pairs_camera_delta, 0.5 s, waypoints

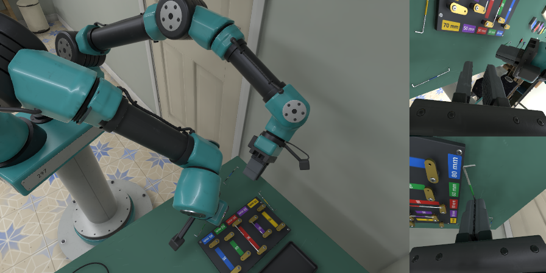R 13 200 645, 15 47 87, -88 -35 33, 1. L 130 101 677, -49 86 16, -46 -10 -88, 18. Camera 657, 1 -70 -71

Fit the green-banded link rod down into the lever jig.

R: position x=-15 y=-18 z=+3 rotation rx=+1.0 ry=-20.7 rz=-28.5 grip=-1 | L: position x=-50 y=+35 z=-21
